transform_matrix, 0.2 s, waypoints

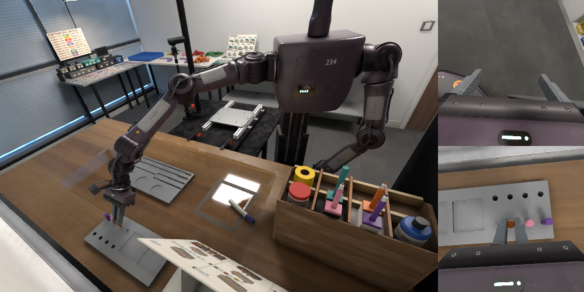R 523 -744 958, 46 -20 -87, -40 -92 0, 13. L 18 270 615, -20 66 -72, 71 60 36, 110. Base. Camera 906 -270 1576, -79 -13 -60, -9 99 -10
right matrix: 0.793 -0.401 0.459 0.523 -0.348 -0.916 -0.198 -0.744 0.500 -0.002 -0.866 0.958; gripper: 0.013
left matrix: -0.673 0.712 -0.203 0.018 0.440 0.605 0.664 0.270 0.595 0.357 -0.720 0.615; gripper: 0.110
base: 0.000 0.000 0.000

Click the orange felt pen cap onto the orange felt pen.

right matrix: 0.817 -0.360 0.451 0.525 -0.309 -0.933 -0.185 -0.736 0.487 0.012 -0.873 0.994; gripper: 0.000
left matrix: -0.673 0.712 -0.202 0.018 0.440 0.605 0.664 0.271 0.595 0.357 -0.720 0.615
